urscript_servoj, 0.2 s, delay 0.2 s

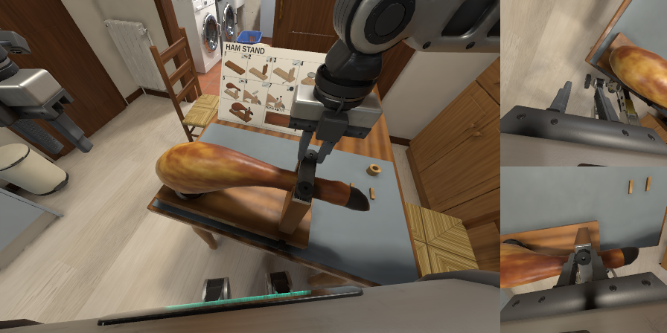R joints 109 47 -94 129 106 -89 100, 319 -143 1017, 0 0 -100, -31 -95 0, 25. L joints 94 71 -75 119 100 -106 -133, 359 301 1042, 0 1 -100, -4 -100 -1, 44. Torso joints 401. Base. Head -5 53. Camera 114 -7 1266, 60 -5 -80, -9 -100 0
servoj([1.9001, 0.8140, -1.6469, 2.2486, 1.8491, -1.5579, 1.7385]) # right
rq_move(197) # right
servoj([1.6414, 1.2346, -1.3060, 2.0689, 1.7533, -1.8577, -2.3181]) # left
rq_move(153) # left
set_torso([0.401])
set_base([0.000, 0.000, 0.0000])
set_head([-0.0886, 0.9254])

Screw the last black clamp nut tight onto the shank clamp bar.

servoj([1.9020, 0.8139, -1.6488, 2.2487, 1.8498, -1.5568, 1.7670]) # right
rq_move(255) # right
set_base([0.000, 0.000, -0.0003])
